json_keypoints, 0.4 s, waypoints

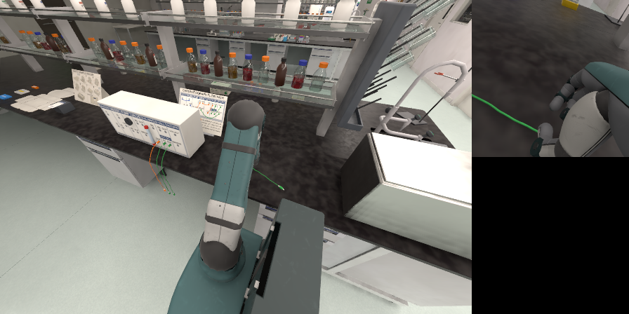R 169 -543 878, 35 -15 -93, -29 -95 4, 11, tips 17 29 107, 17 66 108, 6 44 74. Base. Head -66 46. Camera -27 99 1595, 29 -64 -72, -91 -41 0
{"arm": {"points": [127.3, -524.6, 988.7, 173.4, -527.7, 876.9, 164.2, -557.4, 878.3], "thumb": [17.0, 28.6, 106.7], "index": [17.4, 65.9, 107.7], "middle": [6.3, 43.5, 74.3]}, "base": [0.0, 0.0, 0.000], "head": [-1.149, 0.798]}

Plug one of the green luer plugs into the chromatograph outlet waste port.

{"arm": {"points": [259.0, -568.5, 970.2, 329.4, -573.1, 871.9, 321.0, -603.2, 872.3], "thumb": [16.9, 28.5, 106.7], "index": [16.6, 66.1, 108.4], "middle": [6.3, 43.7, 74.4]}, "base": [-0.1, 0.0, 0.000], "head": [-1.147, 0.798]}
